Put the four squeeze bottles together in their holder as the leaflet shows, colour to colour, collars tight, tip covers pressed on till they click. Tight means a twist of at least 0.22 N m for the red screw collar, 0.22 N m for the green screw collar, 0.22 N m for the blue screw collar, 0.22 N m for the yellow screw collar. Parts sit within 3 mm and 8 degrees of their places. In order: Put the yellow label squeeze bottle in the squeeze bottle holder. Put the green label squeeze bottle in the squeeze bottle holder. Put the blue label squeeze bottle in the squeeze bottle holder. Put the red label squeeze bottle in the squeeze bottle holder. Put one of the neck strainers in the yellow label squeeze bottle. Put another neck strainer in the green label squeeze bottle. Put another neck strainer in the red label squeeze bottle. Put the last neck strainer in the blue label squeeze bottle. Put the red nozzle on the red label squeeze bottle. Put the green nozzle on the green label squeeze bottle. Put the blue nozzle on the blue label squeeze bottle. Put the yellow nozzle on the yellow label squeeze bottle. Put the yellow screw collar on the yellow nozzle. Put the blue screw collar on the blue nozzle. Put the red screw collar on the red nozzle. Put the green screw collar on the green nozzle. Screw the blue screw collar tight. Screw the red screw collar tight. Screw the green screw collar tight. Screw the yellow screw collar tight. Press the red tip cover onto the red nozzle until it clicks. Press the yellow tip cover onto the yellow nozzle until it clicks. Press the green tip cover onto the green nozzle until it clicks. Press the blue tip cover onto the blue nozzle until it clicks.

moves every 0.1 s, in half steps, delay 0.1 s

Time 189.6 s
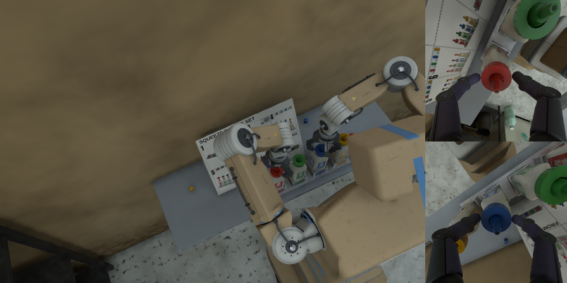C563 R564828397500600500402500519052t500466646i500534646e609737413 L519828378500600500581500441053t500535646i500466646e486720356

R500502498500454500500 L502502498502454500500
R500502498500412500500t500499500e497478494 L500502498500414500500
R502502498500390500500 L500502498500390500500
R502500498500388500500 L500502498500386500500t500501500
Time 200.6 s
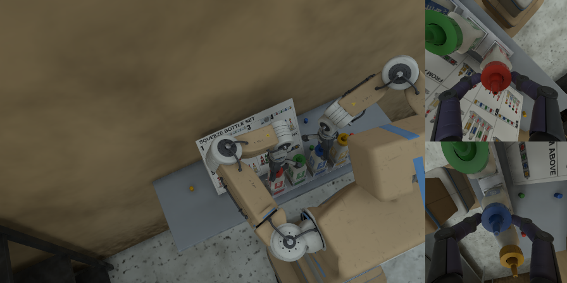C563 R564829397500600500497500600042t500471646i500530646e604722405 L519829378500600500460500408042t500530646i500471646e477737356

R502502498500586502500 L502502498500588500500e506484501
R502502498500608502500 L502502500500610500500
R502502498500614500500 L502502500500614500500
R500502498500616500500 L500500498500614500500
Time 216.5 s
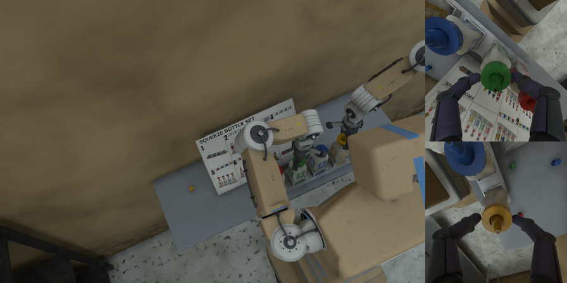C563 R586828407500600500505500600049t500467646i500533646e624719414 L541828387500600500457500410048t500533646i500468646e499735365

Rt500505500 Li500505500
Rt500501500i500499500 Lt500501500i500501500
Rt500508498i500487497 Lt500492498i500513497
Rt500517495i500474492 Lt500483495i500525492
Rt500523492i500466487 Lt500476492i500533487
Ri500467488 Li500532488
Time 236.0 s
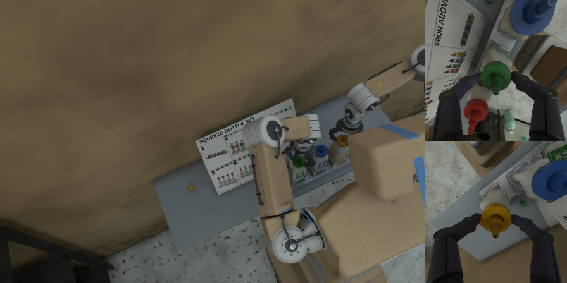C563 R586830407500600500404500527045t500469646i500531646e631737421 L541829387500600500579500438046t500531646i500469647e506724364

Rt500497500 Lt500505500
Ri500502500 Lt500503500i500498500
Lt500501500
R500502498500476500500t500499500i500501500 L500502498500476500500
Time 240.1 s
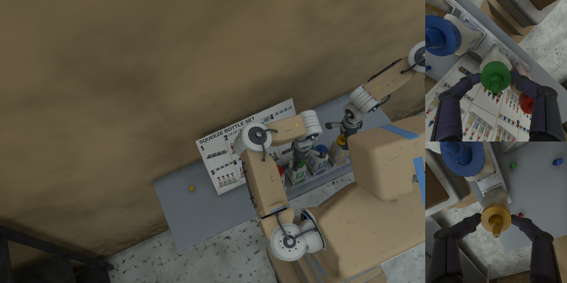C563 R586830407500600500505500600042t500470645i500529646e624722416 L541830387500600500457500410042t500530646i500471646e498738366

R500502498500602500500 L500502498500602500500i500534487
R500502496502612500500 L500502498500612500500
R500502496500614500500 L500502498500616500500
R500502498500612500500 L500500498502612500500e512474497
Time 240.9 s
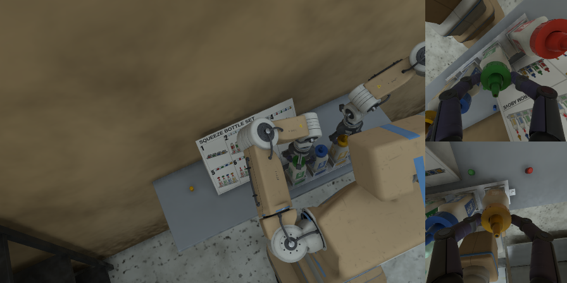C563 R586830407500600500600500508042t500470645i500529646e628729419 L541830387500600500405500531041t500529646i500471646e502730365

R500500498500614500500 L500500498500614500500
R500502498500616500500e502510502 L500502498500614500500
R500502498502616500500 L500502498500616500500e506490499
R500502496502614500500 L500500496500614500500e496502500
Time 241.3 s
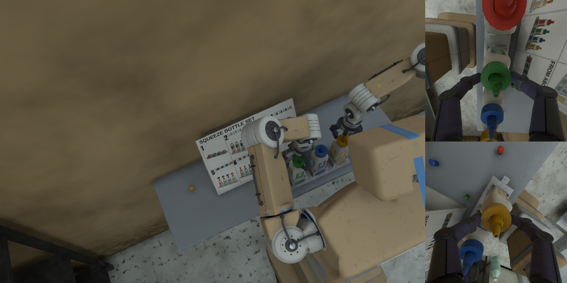C563 R586830407500600500567500425042t500470645i500529646e629732420 L541830387500600500467500594041t500529646i500471646e506724364

R500502498500616500500 L500502498500616500500
R500502498498616500500 L498502498500616500500e498500500
R500500498500614500500 L500500498500614500500e498498500
R500502498500614500500 L500502496500614500500e496506502
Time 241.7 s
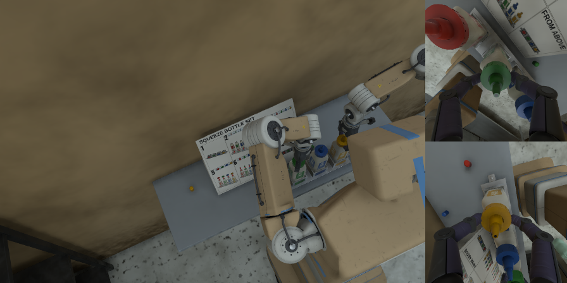C563 R586830407500600500500500400042t500470645i500529646e630735421 L541830387500600500538500592041t500529646i500471646e506725364

R500502498500616500500 L500502496500616500500
R500500498500614500500e498498500 L498502498500614500500e500496498
R500502498500614500500e496490498 L498500498500614502500e500500500
R500502498500612500500 L498500498502614500500e498502500
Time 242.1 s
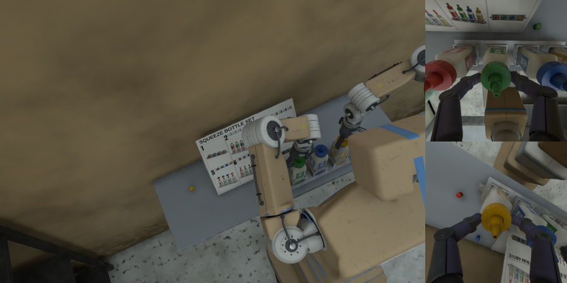C563 R586830407500600500420500440042t500470645i500529646e630736421 L541830387500600500597500525041t500529646i500471646e505725364

R500500498500614500500 L500502498502614500500e500500500
R500502498500616500500e498496500 L500502498500616500500e502496498
R500502498500590500500 L500502498500588502500
R500500498500548500500 L498502498500548502500
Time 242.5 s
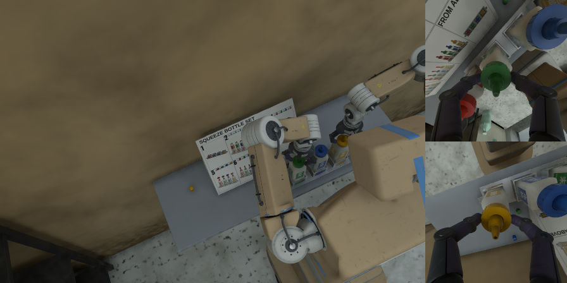C563 R586830407500600500400500506042t500470645i500529646e630737421 L541830387500600500590500456042t500529646i500471646e505725364

hold
hold
hold
R500500498502480500500 L498500496500480500500
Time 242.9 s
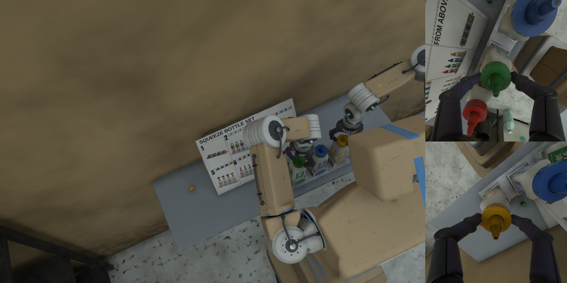C563 R586830407500600500403500526042t500471645i500529646e631737421 L541830387500600500580500439042t500529646i500471646e506724364

R500500498502460500500t500517495i500474491 L498500496500462500500t500482495i500527492
R500500498500468500500t500506499i500491498 L498502498502470500500t500494498i500509498
Rt500499500i500501500 L502502498502488500500t500501500i500499500
R500502498t500497500i500503500 Lt500503500i500497500
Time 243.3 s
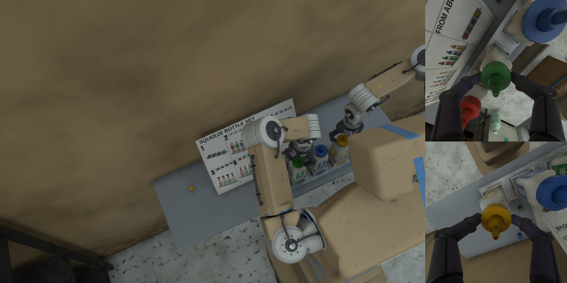C563 R586830407500600500400500507043t500470645i500529646e630736421 L541830387500600500589500455042t500529646i500470647e505725364

Rt500495500i500504500 Lt500505500i500495500
Rt500495500i500505500 Lt500506500i500495500
hold
Lt500502500i500498500
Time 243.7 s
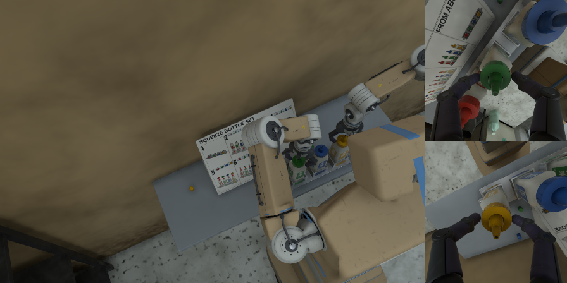C563 R586830407500600500400500506052t500465646i500533646e631736421 L541830387500600500590500456052t500535646i500466647e505725364

hold
hold
R500484498e500478496 L500484498
R500470500e503470494 L496466498
R501466506504498500500 L485452491
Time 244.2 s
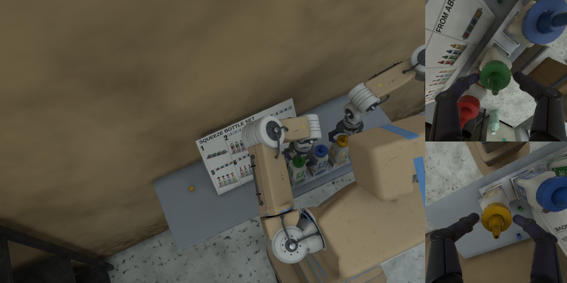C563 R586829407500600500400500506056t500464646i500536646e631735421 L541829387500600500590500456056t500537646i500464647e505725364

R502478518506494503500t500506500i500494500 L469450483
R506500541512488503500t500512500i500488500 L442452475
R515522560518484506500 L416456468
R526542565524480506500t500501500i500499500 L399464465
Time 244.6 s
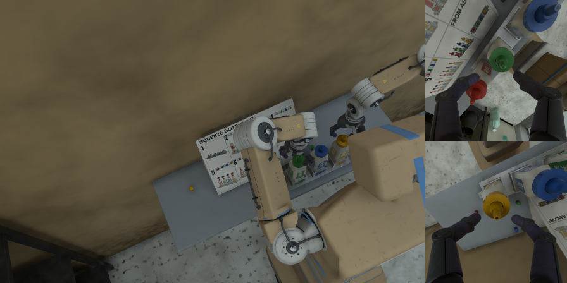C563 R586824412498600504400498502046t500469646i500532646e633731421 L534819384500600501590501456056t500537646i500464647e498716359

R539552560527476508500t500506499i500490498 L393472464
R546558552529474509500t500504500i500496500 L393478460
R550562543532474507500t500508498i500489497 L393482456e414494430
R553566533532476505500t500501501i500500501 L393484456e412508426
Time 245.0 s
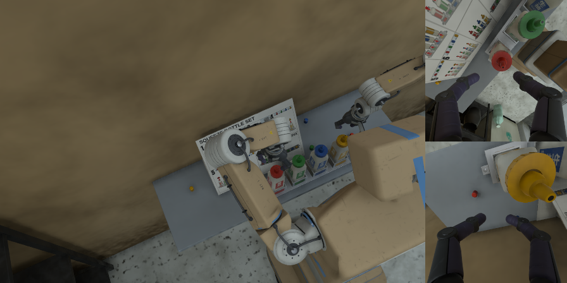C563 R593834425491597521401494485029t500477645i500522646e642738423 L513812377500600501590500456056t500537646i500464647e479710346

R554574525532476503500t500505499i500491498e566574500 L391486456e413522422
R549576512530478503500t500497501i500503502e571588492 L403486459e430518426
R544578504526480502500t500498501e574592482 L413488464e446518433
R532566499520486502500t500497501e558572481 L432490472e460520448
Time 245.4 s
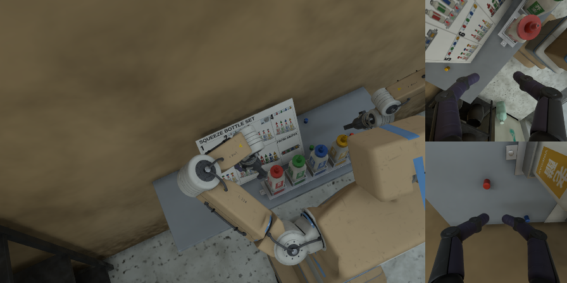C563 R603848431484591538405497467020t500481645i500517645e655752423 L491808369501600501590500456056t500537646i500464647e462713330

R518548498514492501500e540554481 L454494480
R506526497e521528490 L477498488
Re508510495
R502502498
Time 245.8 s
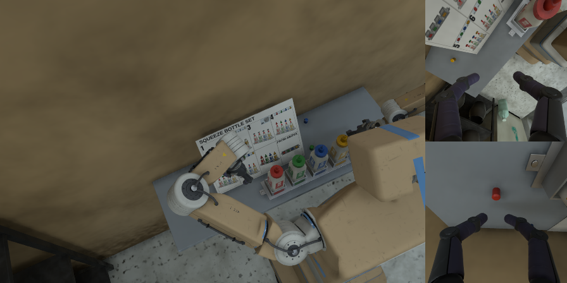C563 R607858431481587546408500461027t500478646i500521647e663764420 L480807364500600501590500456056t500537646i500464647e456716321

hold
hold
hold
R500514498
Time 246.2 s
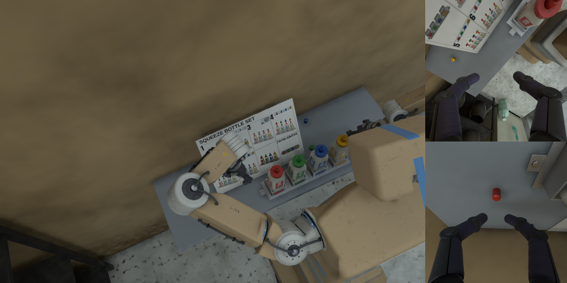C563 R607858431480587546408500461027t500478646i500521647e664764420 L480807364500600500590500456056t500537646i500464647e456716321

R500528498
R502540498e505530490
R502544498e509536487
R502546498e505534488
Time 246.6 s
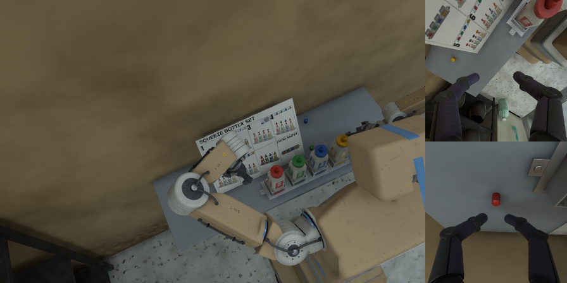C563 R607864431481587546408500461027t500478646i500522647e664769418 L480807364500600500590500456056t500537646i500464647e456716321

R500540498e497526492
R500530498
R502518498
R502510498
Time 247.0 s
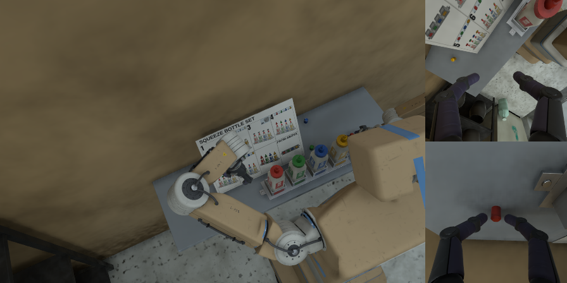C563 R607871431480587546408500461027t500478646i500522647e663773417 L480807364500600500590500456056t500537646i500464647e456716321

hold
hold
hold
Rt500505500i500495500
hold
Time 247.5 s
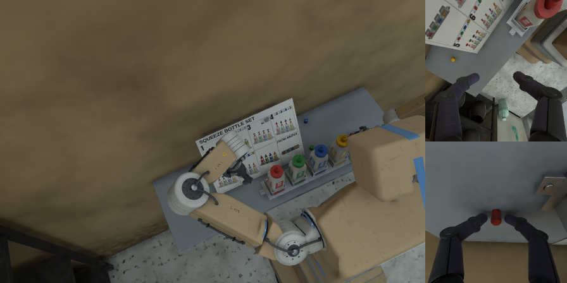C563 R607872431480587546408500461027t500478646i500521647e663773417 L480807364500600500590500456056t500537646i500464647e456716321

Rt500505500i500495500
Rt500505500i500495500
Rt500505500i500495500
Rt500502500i500498500
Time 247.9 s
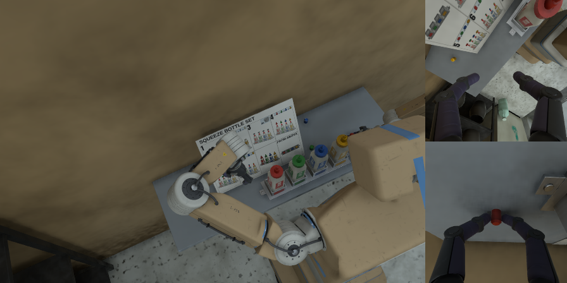C563 R607872431480587546408500461015t500484646i500516647e663773417 L480807364500600500590500456056t500537646i500464647e456716321

Rt500507497i500488495
Rt500515492i500476488
Rt500522488i500468481
Rt500521489i500470483
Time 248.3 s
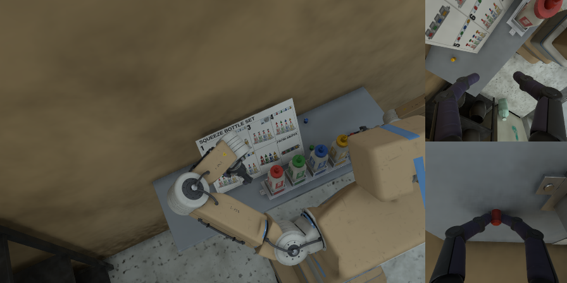C563 R607872431480587546408500461011t500486645i500514646e663773417 L480807364500600500590500456056t500537646i500464647e456716321

Ri500470484
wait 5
R502504500
hold
R500502498
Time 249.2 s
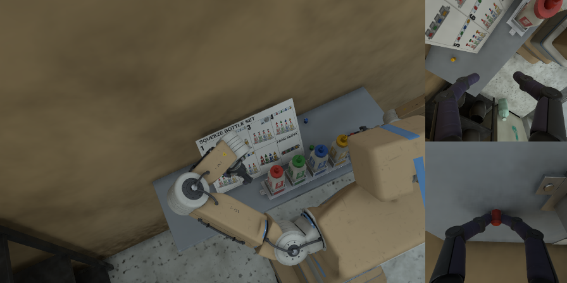C563 R607872432480587546408500461011t500486645i500513645e663773417 L480807364500600500590500456056t500537646i500464647e456716321

hold
R500498498
R500480500500496500500
R496460502500492500500
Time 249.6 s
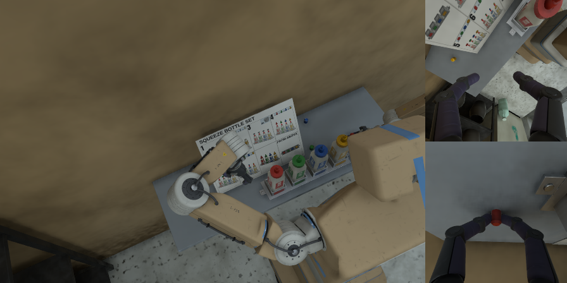C563 R607872431480587546408500461011t500486645i500513645e663773417 L480807364500600500590500456056t500537646i500464647e456716321

R479438508500486500500
R461424515500478500500
R444418519500472498500e478440522
R432420516500468498500e466438523
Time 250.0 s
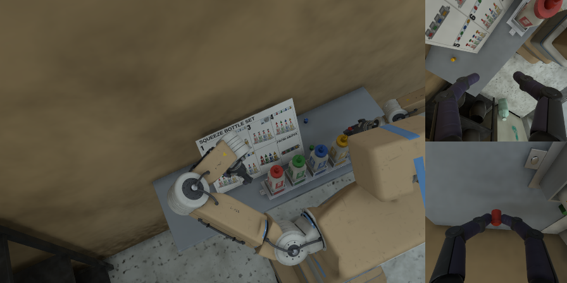C563 R601858434474586543414500449011t500486645i500513645e665766418 L480807364500600500590500456056t500537646i500464647e456716321

R427424506500464500500e463444515
R422426495500462500500
R423436481500462500500
R426442471500462500500
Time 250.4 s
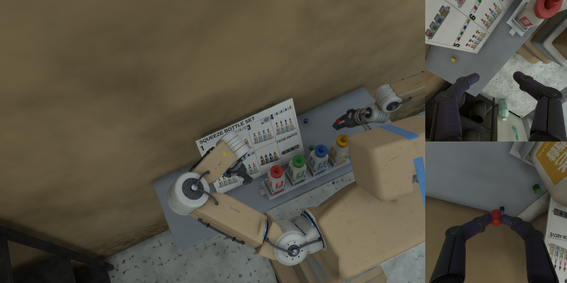C563 R586842434465587535429500429011t500486645i500513645e659755422 L480807364500600500590500456056t500537646i500464647e456716321

R427448463500462500500
R431454460500462500500
R432460454500462500500
R434464450500462500500e450470502
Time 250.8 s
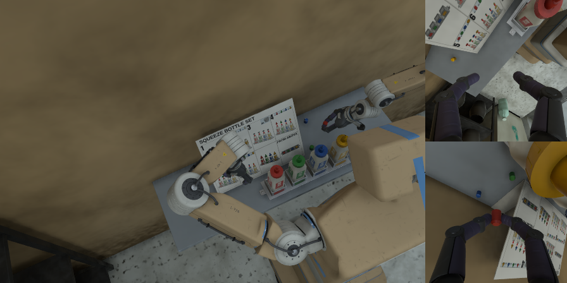C563 R571832426456587525451501413011t500486645i500513645e650748423 L480807364500600500590500456056t500537646i500464647e456716321

R433466446500460500500
R434468448500462500500
R433468444498462500500
R433470444498462500500
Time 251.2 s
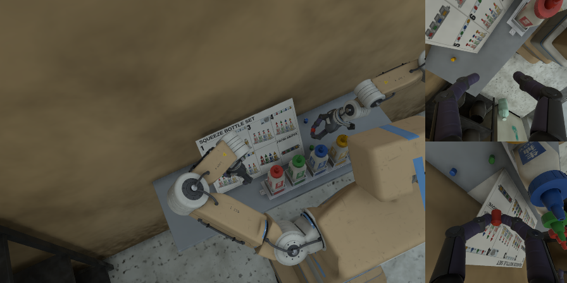C563 R556824415452587512477501403011t500486645i500513645e639743423 L480807364500600500590500456056t500537646i500464647e456716321

R431470442500462502500
R431472438500462502500e439480485
R430472434500462500500e430478478
R428472429500462500500e428480474
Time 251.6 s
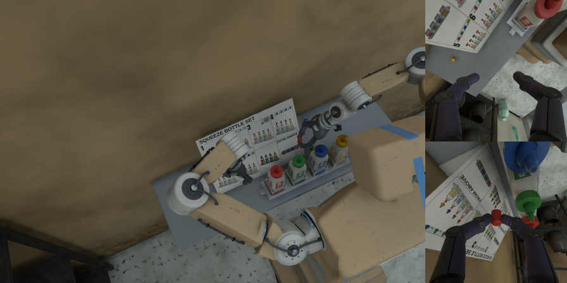C563 R542818403450587498505500400011t500486645i500513645e627739421 L480807364500600500590500456056t500537646i500464647e456716321

R428474427500464502500e430484470
R428476423500466502500
R438484428500472500500
R447492437500478500500
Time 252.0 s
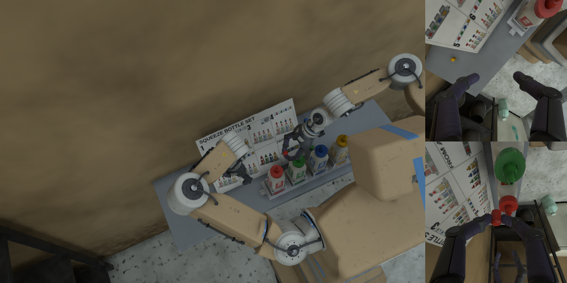C563 R525812385453587484532500405011t500486645i500513645e608735412 L480807364500600500590500456056t500537646i500464647e456716321

R464504455500486502500
R480514472500492502500
R493512487
R500506496500498500500
